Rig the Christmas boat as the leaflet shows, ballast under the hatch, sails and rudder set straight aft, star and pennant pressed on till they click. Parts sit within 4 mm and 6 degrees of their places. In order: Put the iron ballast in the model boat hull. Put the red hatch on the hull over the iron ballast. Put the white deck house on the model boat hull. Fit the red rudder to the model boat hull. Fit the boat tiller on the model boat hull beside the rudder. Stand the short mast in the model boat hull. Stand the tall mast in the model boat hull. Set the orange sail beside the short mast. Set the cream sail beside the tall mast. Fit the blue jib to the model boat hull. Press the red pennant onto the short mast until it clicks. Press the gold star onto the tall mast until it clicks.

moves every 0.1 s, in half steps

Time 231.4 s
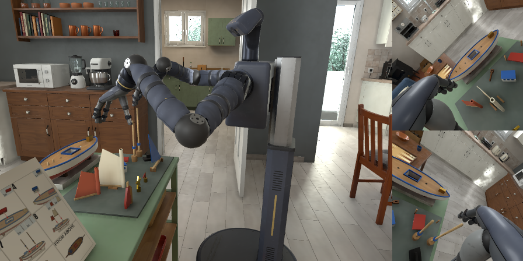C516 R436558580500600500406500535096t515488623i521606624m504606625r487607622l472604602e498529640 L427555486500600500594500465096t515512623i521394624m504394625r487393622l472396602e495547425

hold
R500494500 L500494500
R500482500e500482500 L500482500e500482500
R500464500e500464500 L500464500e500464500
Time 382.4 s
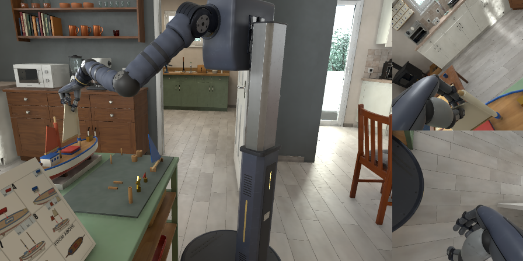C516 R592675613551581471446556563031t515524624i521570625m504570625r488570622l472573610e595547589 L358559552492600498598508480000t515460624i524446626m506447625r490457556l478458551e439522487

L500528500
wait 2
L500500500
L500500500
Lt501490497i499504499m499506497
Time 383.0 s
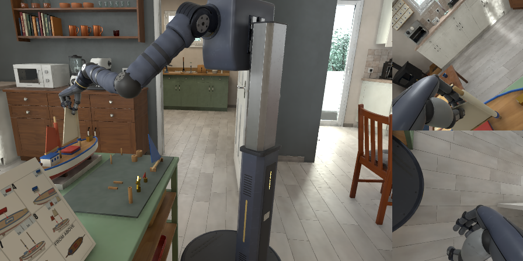C516 R592675613551581471446556563031t515524624i521570625m504570625r488570622l472573610e595547589 L358561552491600498598508480000t515460624i524446626m506447625r490457556l478458551e439523488

Lt500497499i500501500m500502499
Lt500501500i500499500m500499500
Lt500502500i500498500m500498500
Lt500503500i500497500m500497500
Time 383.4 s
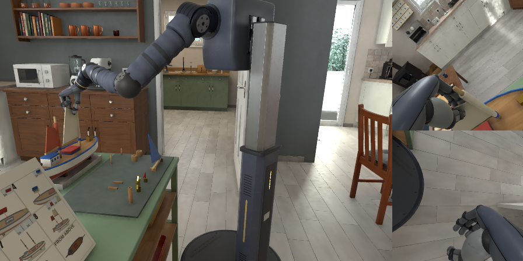C516 R592675613551581471446556563031t515524624i521570625m504570625r488570622l472573610e595547589 L358561552491600498598508480002t515462624i524445626m506445625r490457556l478458551e440523488

Lt500504500i500496500m500496500
Lt500509500i500490500m500490500r500502504l501502503
Ll500501503
Lr500502507l501502505
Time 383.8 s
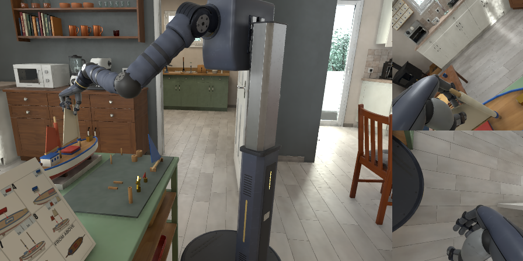C516 R592675613551581471446556563031t515524624i521570625m504570625r488570622l472573610e595547589 L358562552491600498598508480018t515469624i524436626m506437625r490459559l478459553e440523488

Lr500500504l500501503
Lr500500504
Li500500499r500500502l500500502
Lr500500502
Lr500500502
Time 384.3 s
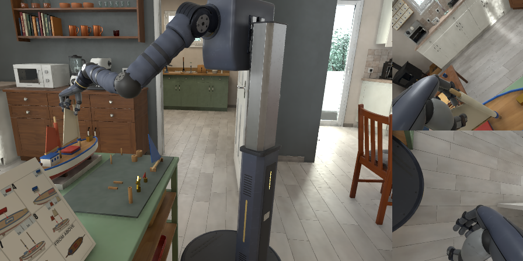C516 R592675613551581471446556563031t515524624i521570625m504570625r488570622l472573610e595547589 L358561552491600498598508480022t515471624i524434625m506435625r490459565l478460558e440523488

Ll500500502
Lr500501501
hold
L500496500l501501501
L500478500
L500454500
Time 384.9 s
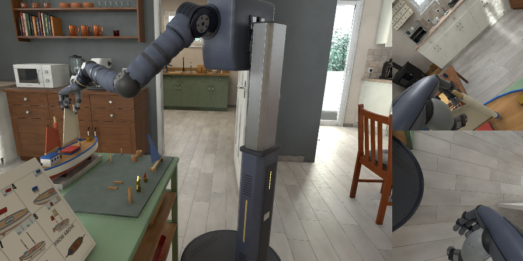C516 R592675613551581471446556563031t515524624i521570625m504570625r488570622l472573610e595547589 L358558552491600498598508480022t515471624i524434625m506435625r490460566l479461560e439523488

L500436500
L503426500
L504410505499498498500
L510406512
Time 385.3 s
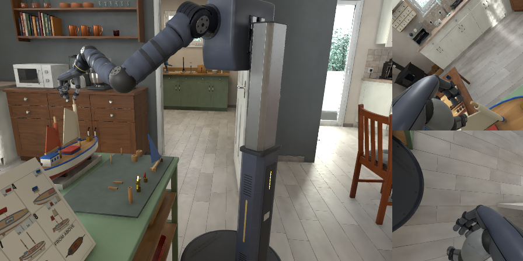C516 R592675613551581471446556563031t515524624i521570625m504570625r488570622l472573610e595547589 L359541553491600498598508481022t515471624i524434625m506435625r490460566l479461560e435519488

L534428537496500498500
L559462560490500498500
L571496574487498498500e493510556
L569524575487496498500e501518557
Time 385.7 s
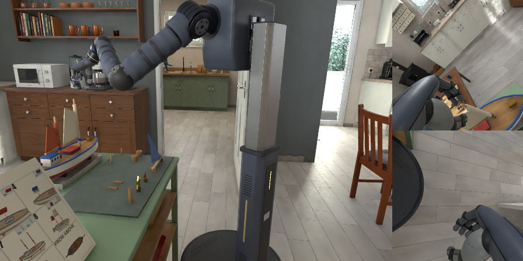C516 R592675613551581471446556563031t515524624i521570625m504570625r488570622l472573610e595547589 L371535565493599491598506482022t515471624i524434625m506435625r490460566l479461560e432518496

L559554563490498498500
L543568547493500498500
L529562528496500498500
L516544515
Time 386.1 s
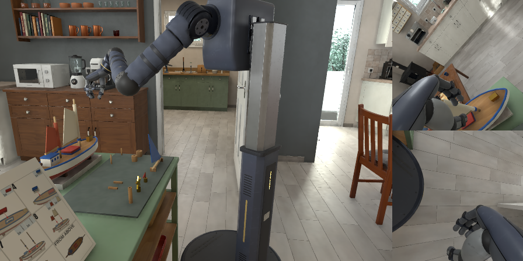C516 R592675613551581471446556563031t515524624i521570625m504570625r488570622l472573610e595547589 L379548574494599486598504482022t515471624i524434625m506435625r490460566l479461560e436524504

L508524506
L503508503500500500500
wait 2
Lt500501500
Lt500505501i500494502m500497501r500500501
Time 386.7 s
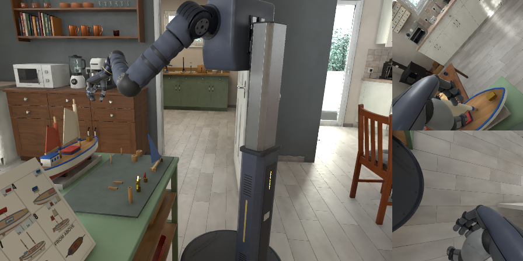C516 R592675613551581471446556563031t515524624i521570625m504570625r488570622l472573610e595547589 L380550575494599486598504482022t515472624i524434625m506435625r490460566l479461560e437525505

Lt500517502i500481503m500487502r500501514l500501504
Lt500530501i498472501m499475502r498489539l500499525
Lt501533498i497468497m498472501r497460553l497476546
Lt501525496m498473498r496436539l493440538
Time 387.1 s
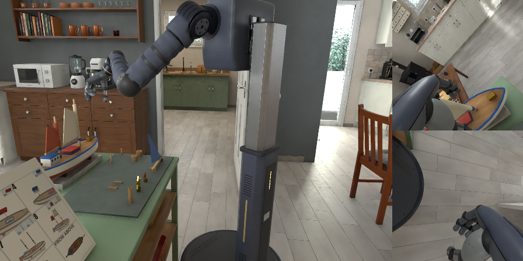C516 R592675613551581471446556563031t515524624i521570625m504570625r488570622l472573610e595547589 L380549575494599486598504482076t515499626i522405627m505411628r488450606l479460588e437525505

Lm499482497r499451517l493440517
Lt500505499r501476501
Lr501488498l500487495
Ll500495497
